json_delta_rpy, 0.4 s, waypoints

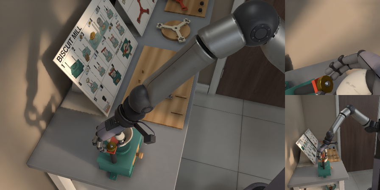R 547 -402 169, 0 0 -100, 94 -33 0, 30, tips 13 18 104, 20 60 105, 5 61 105, -9 34 55. Base. Camera 668 -31 893, -32 -52 -79, -85 53 -1

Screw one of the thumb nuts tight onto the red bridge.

{"arm": {"position": {"x": 0.1, "y": 0.8, "z": 0.0}, "rotation": {"roll": 0.2, "pitch": 0.0, "yaw": -5.4}, "grip": 0.23, "thumb": {"thumb_x": 0.0, "thumb_y": 5.3, "thumb_z": 0.0}, "index": {"index_x": 0.0, "index_y": -7.8, "index_z": 0.0}, "middle": {"middle_x": 0.0, "middle_y": -7.8, "middle_z": 0.0}, "ring": {"ring_x": 0.0, "ring_y": 0.0, "ring_z": 0.1}}}
